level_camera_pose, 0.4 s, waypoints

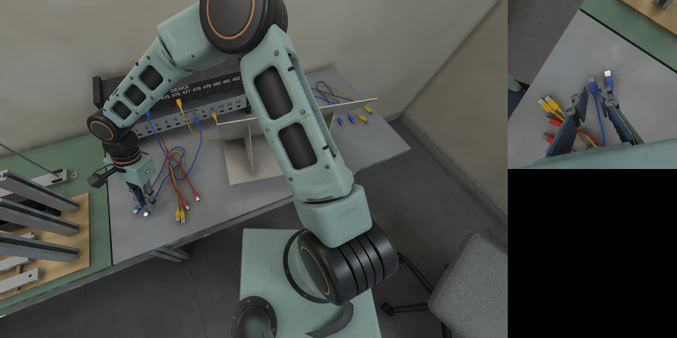R -329 602 218, -10 95 -30, -95 0 32, 22. Base. Camera 1405, 0 87 49, 100 0 0
R418651305490595470405500532022 B500500500

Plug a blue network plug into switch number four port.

R418654305490596473406500534022
